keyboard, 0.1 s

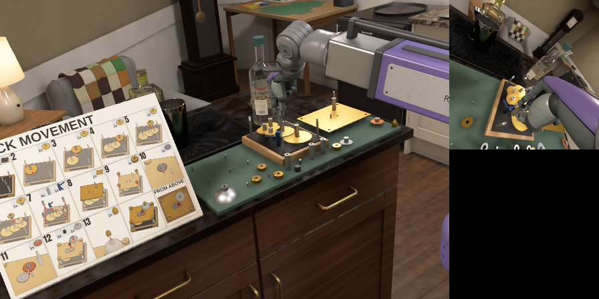R 86 450 1082, 1 100 0, -22 0 98, 6, tips 15 38 122, 23 60 122, 6 58 123, -8 29 67, -17 31 59. Base. Camera 599, -5 45 89, 99 12 0

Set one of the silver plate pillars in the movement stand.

> a14 w18 q1 x6
